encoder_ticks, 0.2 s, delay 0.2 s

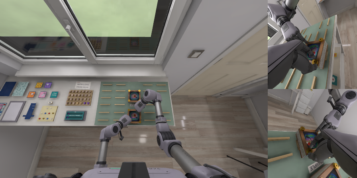R joints 9 -5 70 -157 106 49, 337 -54 77, -3 3 -100, -70 71 4, 5, tips 14 33 124, 22 61 125, 5 44 72, -11 40 64, -27 38 57. L joints -33 -6 105 -146 51 109, 236 50 76, 2 -3 -100, -65 76 -4, 6, tips 15 -31 124, 22 -60 125, 5 -43 72, -11 -40 64, -27 -37 58. Torso joints 776. Base. Head 0 69. Camera 216 0 924, 36 0 -93, 0 -100 0
2156,1986,2839,266,3256,2602,5,14,33,124,22,61,125,5,44,72,-11,40,64,-27,38,57,1670,1982,3240,387,2634,3293,6,15,-31,124,22,-60,125,5,-43,72,-11,-40,64,-27,-37,58,776,0,0,2048,2049,2829

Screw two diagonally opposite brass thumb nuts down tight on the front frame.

2073,2026,2926,401,3102,2845,0,17,51,117,21,44,118,5,44,67,-11,40,59,-27,38,55,1759,2019,3191,440,2836,3089,0,17,-47,119,21,-44,119,5,-43,68,-11,-40,60,-27,-37,54,776,0,0,2048,2047,2829
